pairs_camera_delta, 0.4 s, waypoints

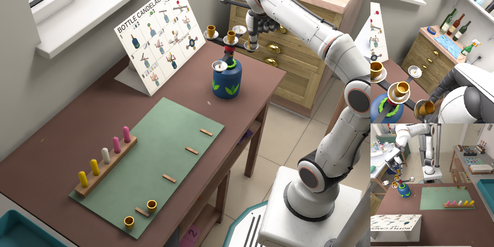R 241 -292 1431, -1 66 75, 37 -69 62, 7, tips 15 46 176, 23 87 178, 9 63 98, -14 59 88, -31 57 79. Camera 1934, 1 -66 -75

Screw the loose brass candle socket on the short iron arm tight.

position x=-2 y=+0 z=+0 rotation rx=-0.1 ry=+0.1 rz=+0.2 grip=+9 thumb thumb_x=+7 thumb_y=-5 thumb_z=+0 index index_x=-1 index_y=+7 index_z=+0 middle middle_x=+0 middle_y=+0 middle_z=+0 ring ring_x=+0 ring_y=+0 ring_z=+0 little little_x=+0 little_y=+0 little_z=+0
